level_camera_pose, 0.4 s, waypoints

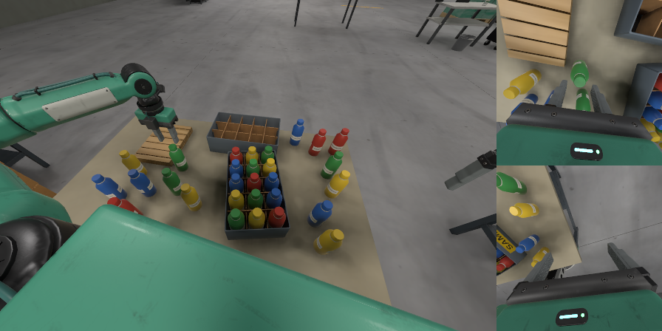R 482 291 165, 0 100 0, 95 0 -31, 110. L -294 416 456, 0 100 0, 98 0 -18, 48. Base. Head 18 51. Camera 589, 0 78 62, 100 0 0
R620573291500600500595500469110 L426604364500600500598500482048 B500500500 E500500

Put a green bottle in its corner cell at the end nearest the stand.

L427614364500600500598500482048 E499500
